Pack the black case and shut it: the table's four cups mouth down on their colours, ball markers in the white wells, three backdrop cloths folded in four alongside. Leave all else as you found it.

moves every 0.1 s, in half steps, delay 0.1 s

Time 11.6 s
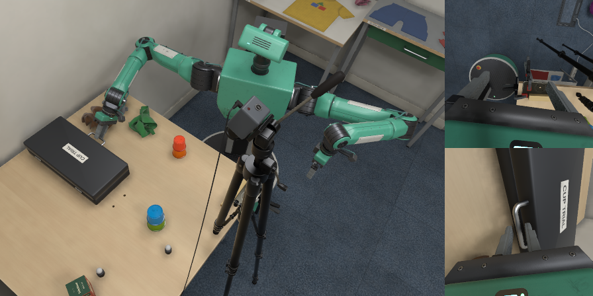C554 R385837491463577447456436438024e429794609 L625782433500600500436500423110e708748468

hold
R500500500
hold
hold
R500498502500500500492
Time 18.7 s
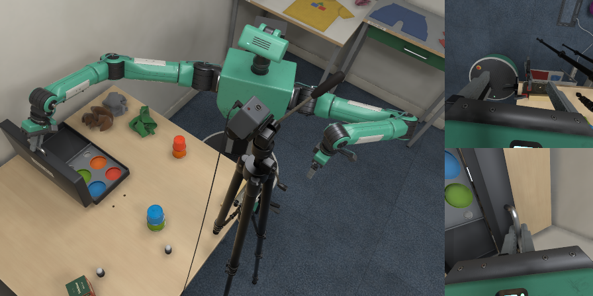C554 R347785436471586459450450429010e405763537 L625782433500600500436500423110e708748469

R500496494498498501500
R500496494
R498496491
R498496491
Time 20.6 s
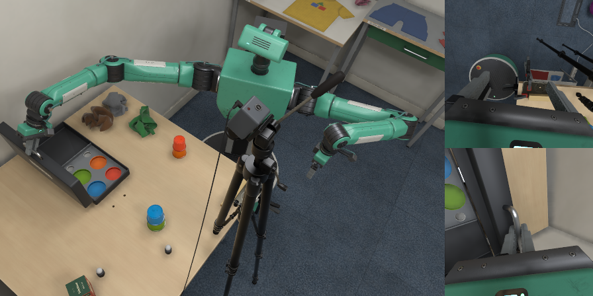C554 R344785432470585458451448430010e406763532 L625782433500600500436500423110e709748469

R500498490498496501500
R500498490
R500498492
R500498492
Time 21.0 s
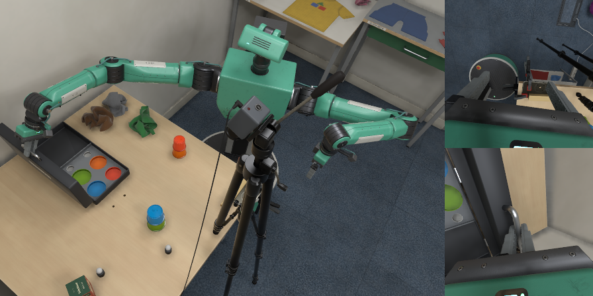C554 R342786430469585457451447430010e406762530 L625782433500600500436500423110e708748469

R500498492498498501500
R500498490
R500498490
R500498490500496502500
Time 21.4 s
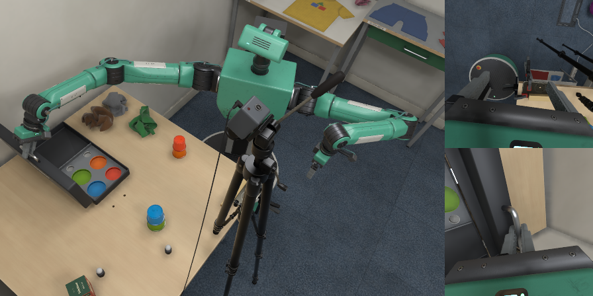C554 R341786428469585457451447431010e406762528 L625782433500600500436500423110e708748469

R500498490
R500498492498496501500
R500500492
R500500492
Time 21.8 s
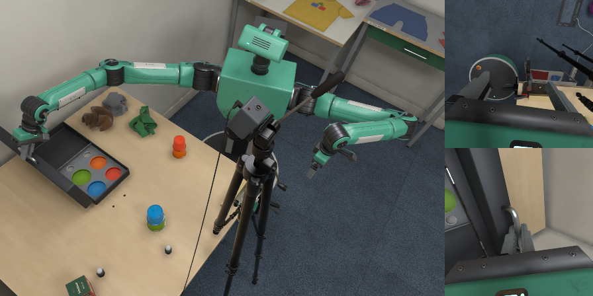C554 R340787426469584456452446431010e407762526 L625782433500600500436500423110e709748469

R500500492500496502500
R500500490
R500500492
R500500492498496501500
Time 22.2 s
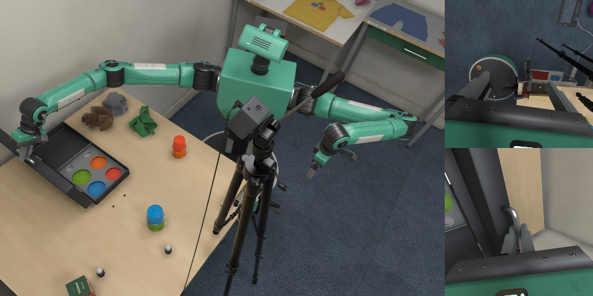C554 R339787425469584456452446431010e407762524 L625782433500600500436500423110e708748469

R500500492
R500500492
R500500492
R502500492
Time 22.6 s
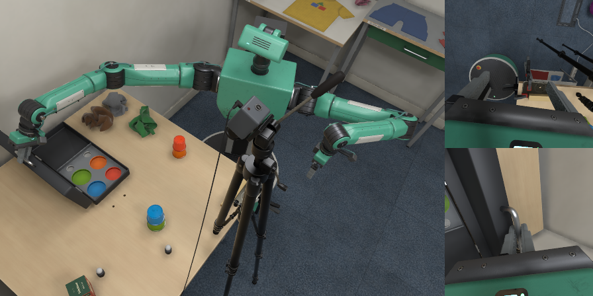C554 R338788423468583455452445432010e408762522 L625782433500600500436500423110e709748469

R502500492
R498502491499498504500
R497504489
R499504489
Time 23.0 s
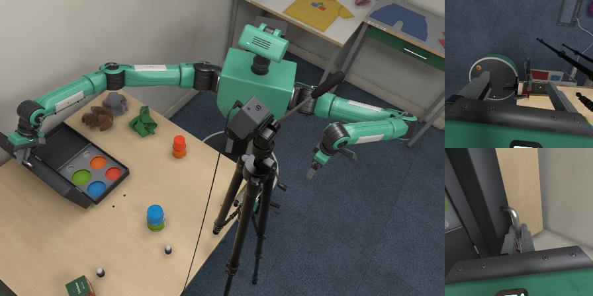C554 R337788422468583454452444432010e408762520 L625782433500600500436500423110e708748469

R502498500500500500500
R505496503500498500500
hold
hold
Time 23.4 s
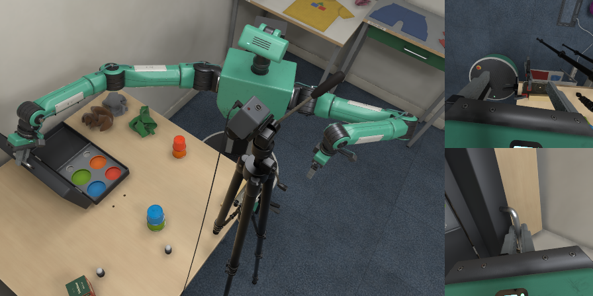C554 R337788422468583454452444432010e408762520 L625782433500600500436500423110e708748469

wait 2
R504498499500496502506
R508496502
R511494507500496502516
hold
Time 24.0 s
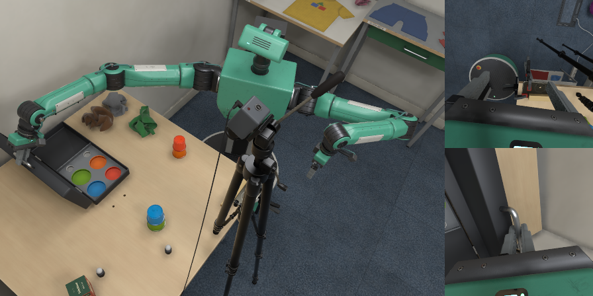C554 R338788422468583454453444432020e408762522 L625782433500600500436500423110e708748469

hold
hold
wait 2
R505500505
R506494508
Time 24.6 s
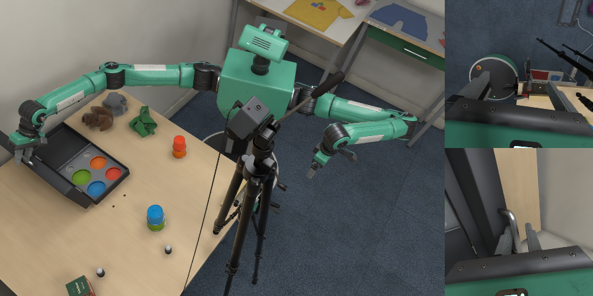C554 R338788422467582453454443432025e407763523 L625782433500600500436500423110e708748469

R508488510
R506490510
hold
hold
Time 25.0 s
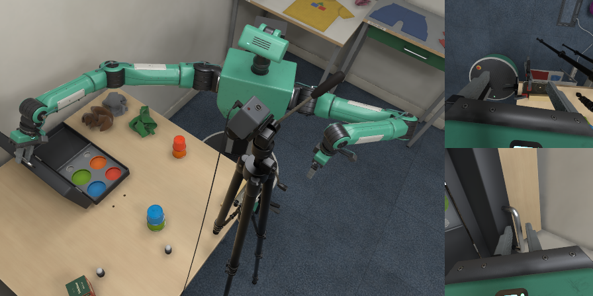C554 R339786423468582453454443431026e407762524 L625782433500600500436500423110e709748469

hold
hold
R509478513500502500503
R517458523500502498506
R532446529502500499500
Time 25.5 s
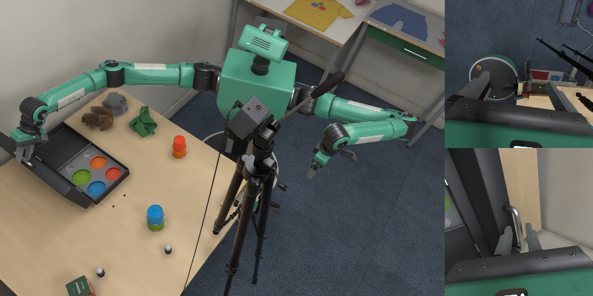C554 R340783425468583454453444432032e407761526 L625782433500600500436500423110e708748469

R548450524504496499507
R570472507511488499500
R586498493516478500506
R596516481518472501500
